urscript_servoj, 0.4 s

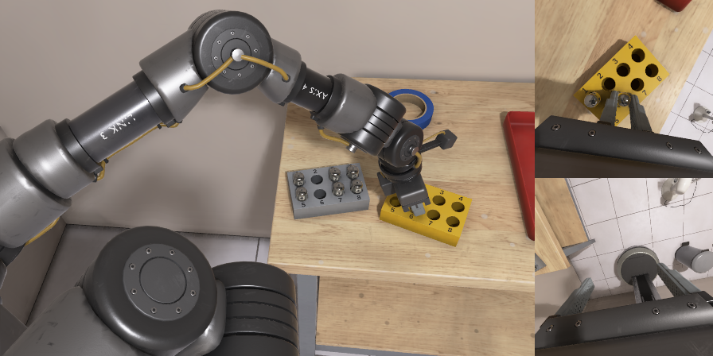R joints 140 -15 -112 79 -62 54 -172, 448 90 329, 0 0 -100, 0 -100 0, 110. L joints -67 142 18 71 -25 18 146, 659 543 54, 33 8 -94, 24 -97 0, 21. Torso joints 668. Camera 499 -39 882, -12 60 -79, 99 11 -6
servoj([2.4481, -0.2573, -1.9600, 1.3801, -1.0827, 0.9448, -3.0039]) # right
rq_move(0) # right
servoj([-1.1624, 2.4734, 0.3093, 1.2326, -0.4387, 0.3149, 2.5540]) # left
rq_move(207) # left
set_torso([0.668])

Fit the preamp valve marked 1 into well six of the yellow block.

servoj([2.4489, -0.2592, -1.9622, 1.3759, -1.0828, 0.9485, -3.0066]) # right
servoj([-1.1604, 2.4764, 0.2969, 1.2357, -0.4241, 0.3143, 2.5623]) # left
rq_move(181) # left
set_torso([0.667])
